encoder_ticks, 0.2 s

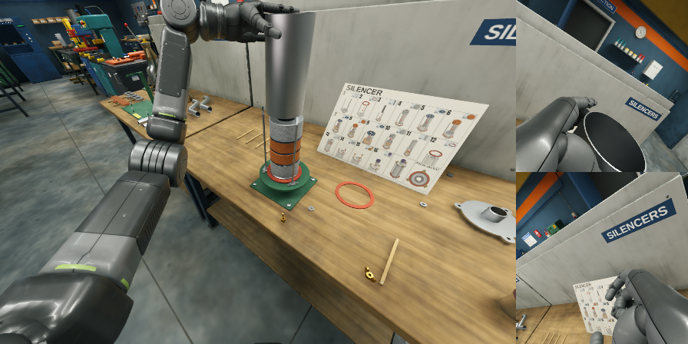R joints 148 69 -113 88 125 -41 59, 592 -310 448, 32 88 -35, 94 -34 0, 29, tips 16 16 107, 16 77 108, 6 44 74, -10 40 66, -21 39 59. L joints 95 25 -15 62 84 -76 45, 656 168 482, -1 -96 -28, -99 5 -13, 96, tips 13 16 121, 24 -125 115, 2 -102 126, -14 -99 121, -28 -101 104. Torso joints 176. Base. Head 23 32. Camera 166 34 504, 68 33 -66, 38 -92 -7
3733,2828,761,3044,3468,1586,2724,29,16,16,107,16,77,108,6,44,74,-10,40,66,-21,39,59,3126,2337,1875,2757,3009,1186,2556,96,13,16,121,24,-125,115,2,-102,126,-14,-99,121,-28,-101,104,176,0,0,2048,2306,2411

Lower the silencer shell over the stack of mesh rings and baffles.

3733,2829,760,3046,3468,1586,2725,29,16,17,107,16,77,108,6,44,74,-10,40,66,-21,39,59,3097,2341,1882,2781,3014,1196,2556,96,14,3,124,24,-127,114,4,-88,126,-12,-88,122,-28,-101,104,176,0,0,2048,2306,2411
